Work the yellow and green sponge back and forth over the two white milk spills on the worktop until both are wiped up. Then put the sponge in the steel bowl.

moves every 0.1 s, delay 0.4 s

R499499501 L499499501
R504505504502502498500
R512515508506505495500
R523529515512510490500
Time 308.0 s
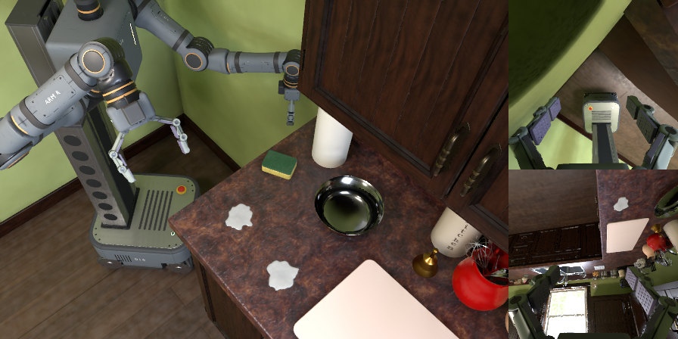C555 R455690382540576448584492553106e368696402 L532814531500600500493500400106e453765552

R534542522518515486500
R541550529521518484500
R544554534523520484500e547552483
R544554539524520484500e538540490
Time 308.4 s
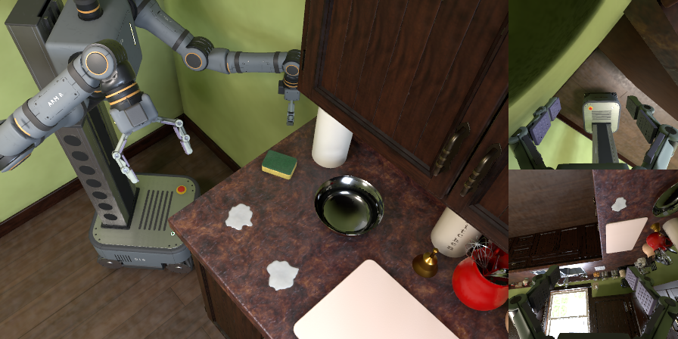C555 R458694384541577451586486549106e371699400 L532814531500600500493500400106e454765552

R542554542525520484500e531534494
R539552543524519485500e535543497
R536548543523518486500e548561502
R536546544523517487500e556573509
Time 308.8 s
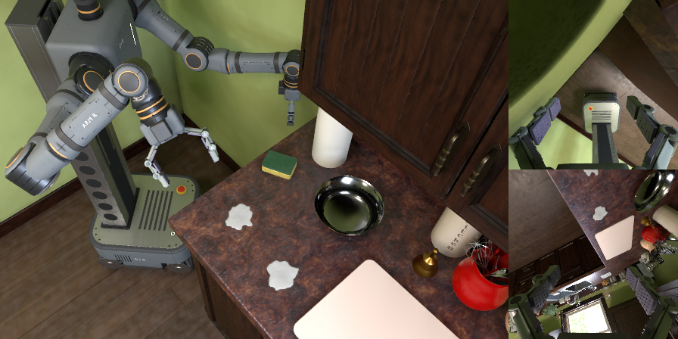C555 R472710393545580461589462524106e384713394 L532814531500600500493500400106e454765552

R538547546524518487500e558578519
R539549549526520487500e554578529
R539550550528523487500
R538550550530526488500
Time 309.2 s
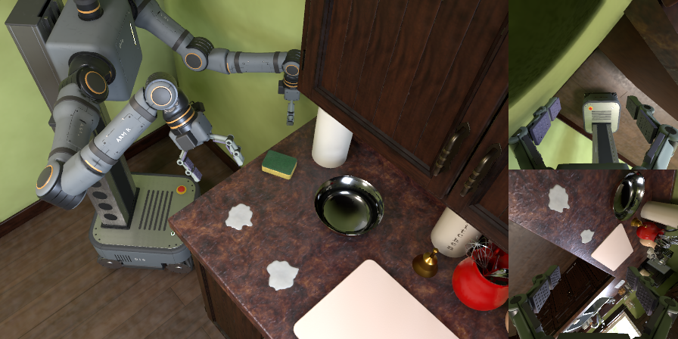C555 R484727406551581472584445494106e397729394 L532814531500600500493500400106e453765552

R537551550531529489500
R536551549532531490500
R533552548532533492500
R531551547532535494482
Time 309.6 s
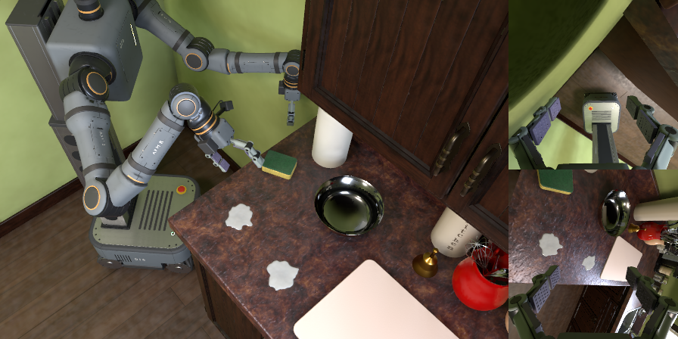C555 R497743421557580483570442458106e413753405 L532814531500600500493500400106e453765552

R528552547531536497500
R525552549529538499500
R522553552527538502500
R517550554524537503500
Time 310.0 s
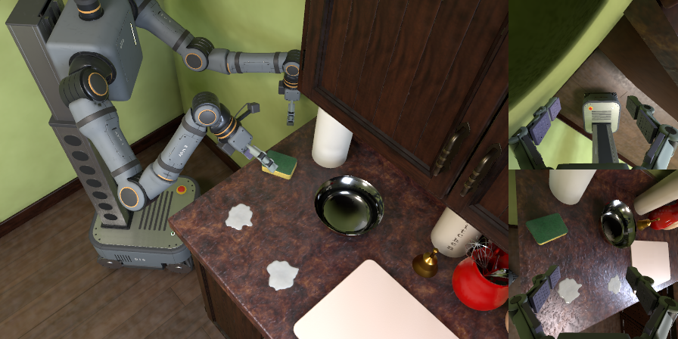C555 R509759436560580491543458420106e423775427 L532814531500600500493500400106e453765552

R512543552519533504500
R507532544514526504500
R502519529508516503500
hold
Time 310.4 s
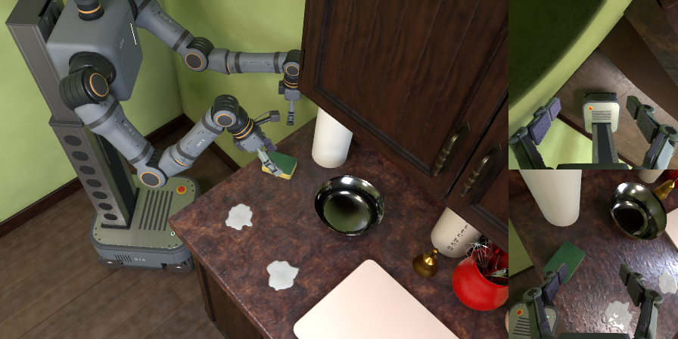C555 R517776451556583492505488401088e427786457 L532814531500600500493500400106e453765552

hold
hold
hold
hold
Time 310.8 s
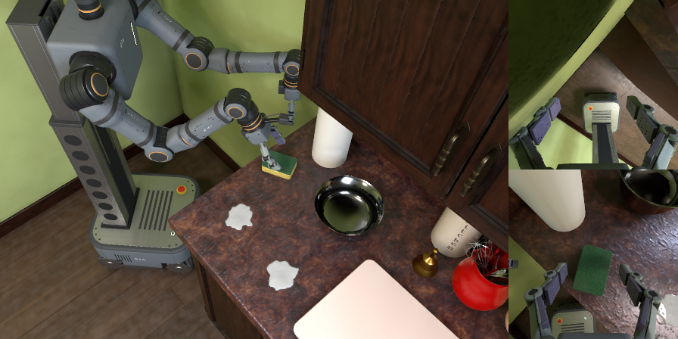C555 R519784463551586490482499402088e427787475 L532814531500600500493500400106e453765552

hold
hold
R499498500
hold
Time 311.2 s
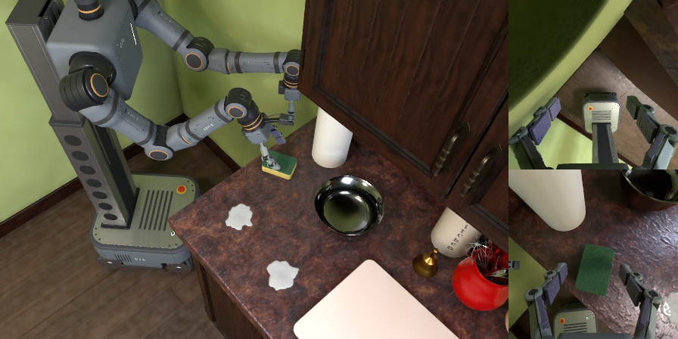C555 R519785463550586491482500402088e427787476 L532814531500600500493500400106e453765552

hold
hold
R497502499499500496500
R496506498499501492500
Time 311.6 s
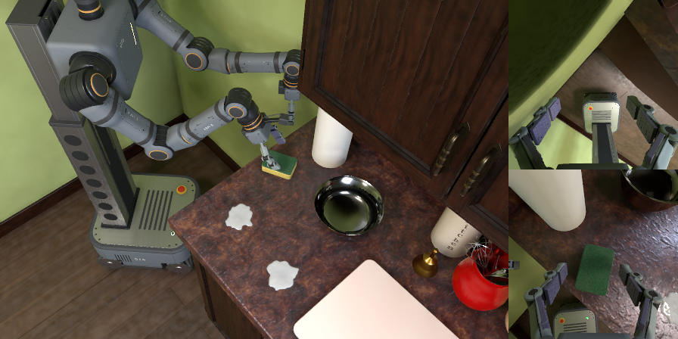C555 R519784463550586491482500402088e427787476 L532814531500600500493500400106e453765552

R495514498498501490500
R495520499498501490500
R495521500
R496518500499500496500
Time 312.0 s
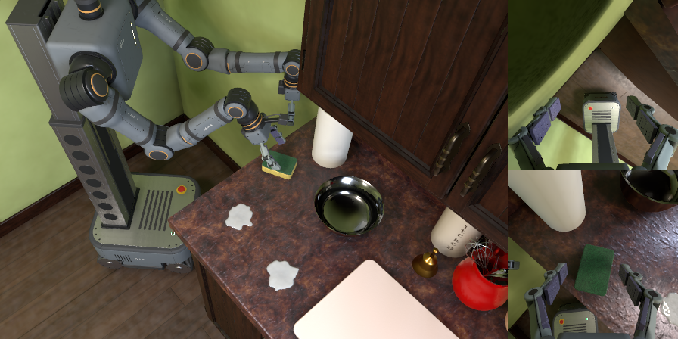C555 R518785462552585490482500402088e427787476 L532814531500600500493500400106e453765552

R498511501
hold
hold
R498500500500500500460
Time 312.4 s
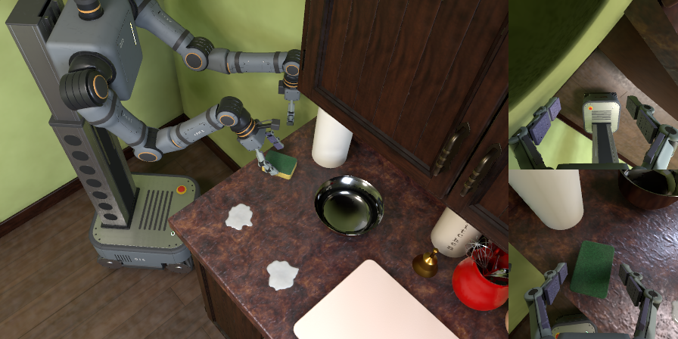C555 R517791462560579488481500402088e416792478 L532814531500600500493500400106e453765552

R498500500500500500460
R499499500500500500460
hold
R499499501500500500463
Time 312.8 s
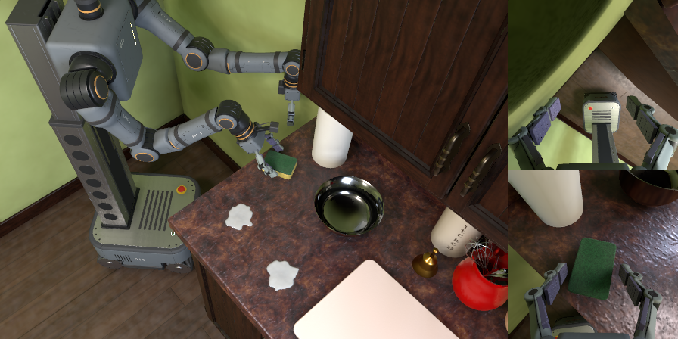C555 R517793462560579488481500402088e415792478 L532814531500600500493500400106e453765552

hold
hold
hold
R500499500
